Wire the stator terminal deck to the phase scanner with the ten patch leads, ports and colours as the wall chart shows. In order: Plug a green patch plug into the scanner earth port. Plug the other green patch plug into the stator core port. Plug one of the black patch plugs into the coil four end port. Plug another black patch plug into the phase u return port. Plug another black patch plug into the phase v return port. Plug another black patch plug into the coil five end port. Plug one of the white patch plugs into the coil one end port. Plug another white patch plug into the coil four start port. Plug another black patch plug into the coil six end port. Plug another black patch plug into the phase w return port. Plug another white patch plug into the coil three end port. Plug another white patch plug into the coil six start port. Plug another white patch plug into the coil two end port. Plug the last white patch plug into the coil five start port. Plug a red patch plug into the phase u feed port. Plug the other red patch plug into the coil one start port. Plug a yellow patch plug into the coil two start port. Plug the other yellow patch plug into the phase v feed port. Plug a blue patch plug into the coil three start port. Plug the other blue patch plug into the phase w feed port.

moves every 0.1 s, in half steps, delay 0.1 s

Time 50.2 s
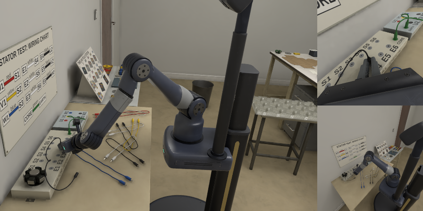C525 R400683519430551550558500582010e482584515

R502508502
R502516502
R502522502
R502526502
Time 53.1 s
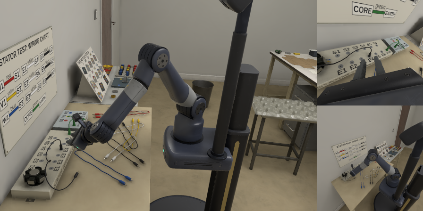C525 R416664503434552554526448581026e498572511

R514492460545470450500
R514492462541470450500
R512494460541468448500
R512498460539466446500
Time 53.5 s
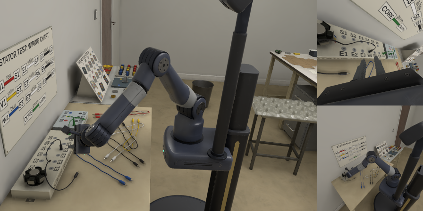C525 R419662494441556558485421560026e498575506

R514506464537468446500
R512516470533468446500
R512526472533468442500
R510532478531468442500
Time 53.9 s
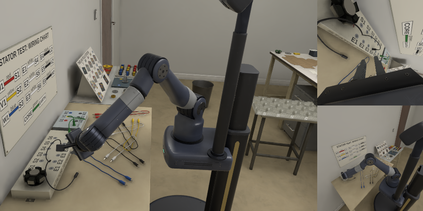C525 R421664485450561561441424528026e497580502

R510534482527468442500
R510534486525468442500
R510538488523468442500
R510542490519468442500
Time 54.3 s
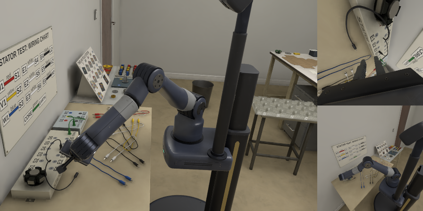C525 R423671481463567565410456495026e493588497

R510542490515470448500
R508542490510476460500
R506536492506486476500
R504528494504494488500
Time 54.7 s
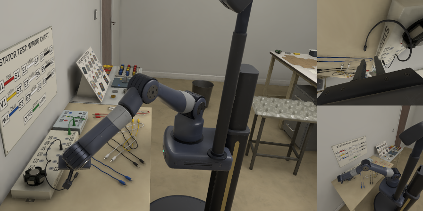C525 R425681478476571566404494471026e489598494

R502516498502498496500
R502508500
R502502500
hold
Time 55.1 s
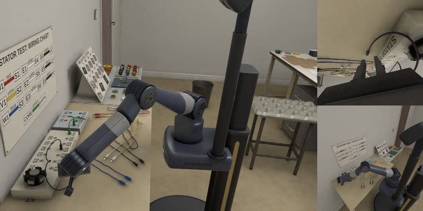C525 R426685477478570567405500469026e488602492

hold
hold
R500502508498502500500
R498506514496508500500
R498508516492516500500
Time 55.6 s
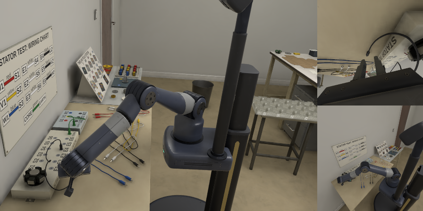C525 R426686477478571567405500469026e488602492

R498510516490522500500
R498512518490528498500
R500514518490532498500
R500514520492534500500
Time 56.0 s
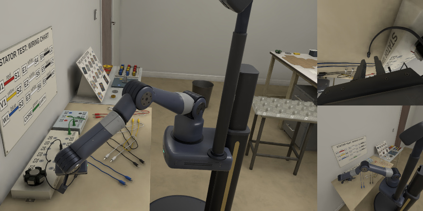C525 R425689480489575565401499485026e484604495

R502516520494532500500
R502520520494524498500
R502524518496516498500
R504524514
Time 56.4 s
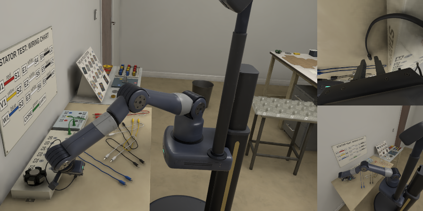C525 R425693484505579562400500508026e479609498

R504518506500502500500
R502508502
hold
hold
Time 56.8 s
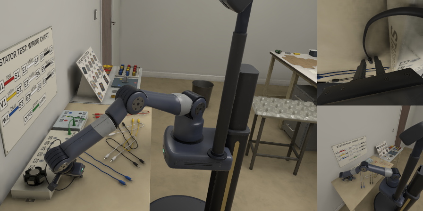C525 R425696486507579561401500512026e478611498

R502504502498500500474
hold
hold
hold
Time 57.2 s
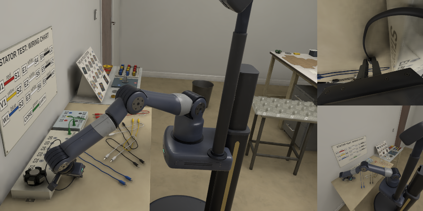C525 R425696486507579561401500512011e478610498

hold
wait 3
R502490508
R502472518
R506452534498502498500
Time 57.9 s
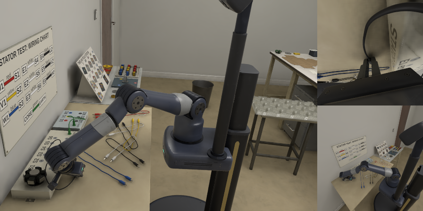C525 R425696486507579561401500512010e478610499

R513444552496506492500
R521452570486510484500
R527466584476514478500
R533482590462518476500
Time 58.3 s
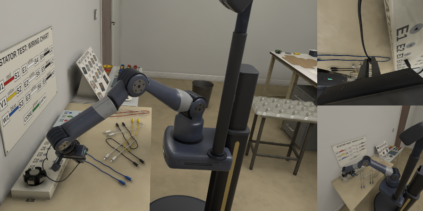C525 R427686497515581556401507516010e479596507

R537494590450522473500
R535498588442526479500
R529498584440532487500
R519492582442536497500
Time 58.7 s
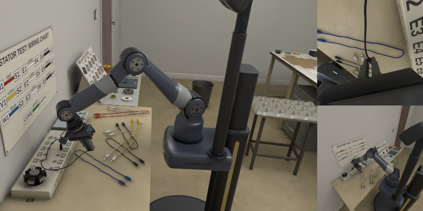C525 R435684519538591515409534525010e477582529

R511488584444540505500
R503482584448544513500
R497478584454546521500
R489476586460548528500
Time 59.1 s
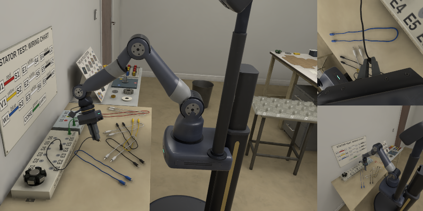C525 R436681537529589465417541537010e481573554

R483472588466550532500
R479468594474552536500
R475466596482552540500
R471464598490550540500
